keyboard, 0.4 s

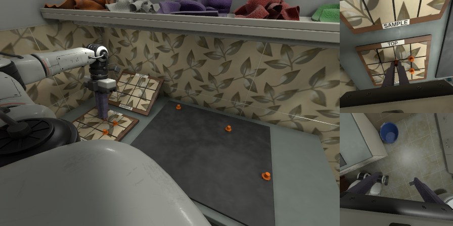R 477 256 -170, 0 100 0, 56 0 -83, 128. L -297 425 530, -10 97 -22, 90 -1 -44, 12. Base. Head 56 38. Camera 475, 0 62 79, 100 0 0

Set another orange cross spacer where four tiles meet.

L> f5 x4
